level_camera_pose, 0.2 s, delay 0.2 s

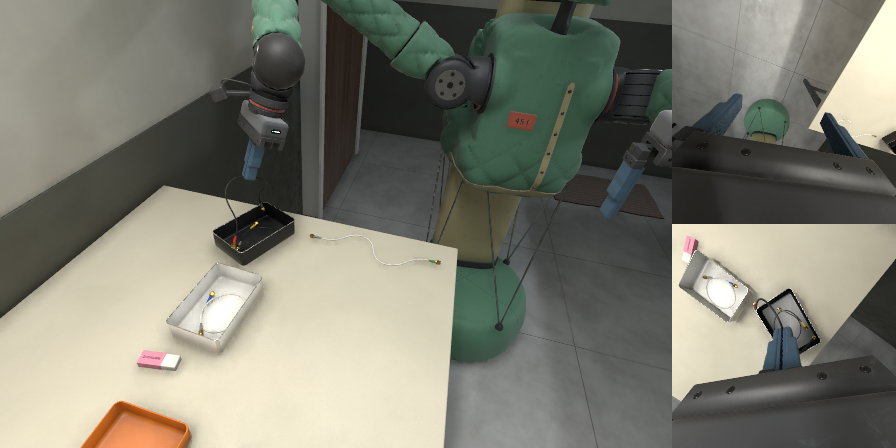R -151 384 634, -30 94 -17, -50 0 86, 1. L 416 269 377, 0 100 0, -99 0 17, 110. Camera 1354, 2 62 78, 100 -4 0
R462596408470594483450500586001 L604567344500600500401500517110

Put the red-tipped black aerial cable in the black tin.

R464598417483598491450499587000 L604567345500600500401500517110
